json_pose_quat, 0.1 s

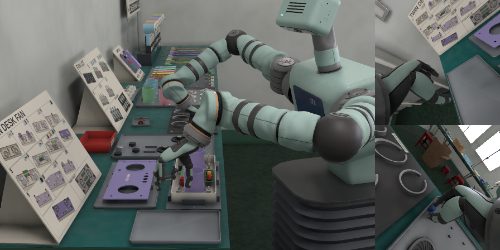R 334 -485 21, 0 0 -100, -100 9 0, 10, tips 13 23 105, 13 56 106, 5 36 62. L 569 218 132, 0 0 -100, -100 0 0, 36, tips 13 -6 104, 13 -73 105, 5 -36 62. Base. Camera 781 1331 618, -21 -93 -29, -98 22 -1
{"right": {"position": [0.334, -0.485, 0.021], "rotation": [0.002, -0.676, 0.737, 0.001], "gripper": 0.010, "thumb": [0.013, 0.023, 0.105], "index": [0.013, 0.056, 0.106], "middle": [0.005, 0.036, 0.062]}, "left": {"position": [0.569, 0.218, 0.132], "rotation": [0.000, 0.706, -0.708, -0.001], "gripper": 0.036, "thumb": [0.013, -0.006, 0.104], "index": [0.013, -0.073, 0.105], "middle": [0.005, -0.036, 0.062]}, "base": [0.000, 0.000, 0.000]}

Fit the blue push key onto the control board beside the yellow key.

{"right": {"position": [0.334, -0.485, 0.022], "gripper": 0.007, "thumb": [0.013, 0.026, 0.105], "index": [0.013, 0.051, 0.106], "middle": [0.005, 0.037, 0.062]}, "left": {"middle": [0.005, -0.037, 0.062]}}
